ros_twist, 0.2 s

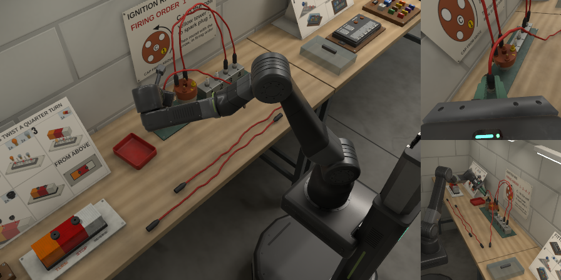R 623 258 180, 49 -56 -67, -82 -56 -13, 16. Base. Camera -219 813 1118, 47 -43 -77, -70 -72 -3

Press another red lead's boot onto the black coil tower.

twist: {linear: {x: 0.054, y: -0.014, z: 0.028}, angular: {x: -0.59, y: -0.20, z: 0.27}}
gripper: {position: 0.000}
cmd_vel: {linear: {x: 0.000, y: 0.000}, angular: {z: 0.00}}
